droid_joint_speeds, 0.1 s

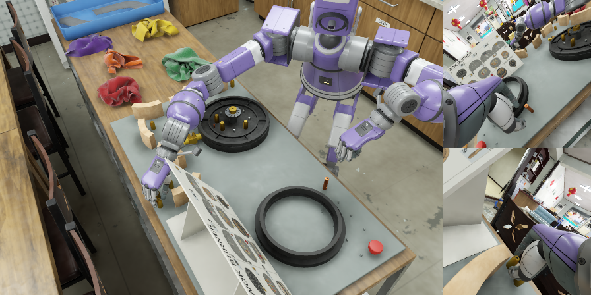R joints 112 36 -64 53 50 -51 27, 786 -319 43, 20 -3 -98, 97 -13 21, 14, tips 15 25 124, 15 65 127, 6 44 74, -10 40 66. L joints 135 67 -81 122 95 -67 12, 482 168 146, 0 0 -100, -70 71 0, 15, tips 15 -26 125, 16 -68 125, 7 -43 74, -10 -40 66. Torso joints 257. Base. Camera 1280 175 967, -61 -32 -73, -43 90 -4

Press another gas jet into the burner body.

[-0.01, -0.02, 0.00, -0.05, 0.00, 0.03, -0.02, 0.93, 0.000, 0.000, 0.000, 0.000, 0.000, 0.000, 0.000, 0.000, 0.000, 0.000, 0.000, 0.000, 0.00, 0.00, 0.00, 0.00, 0.00, 0.00, 0.00, 0.84, 0.000, 0.000, 0.000, 0.000, 0.000, 0.000, 0.000, 0.000, 0.000, 0.000, 0.000, 0.000, 0.000, 0.000, 0.000, 0.00]
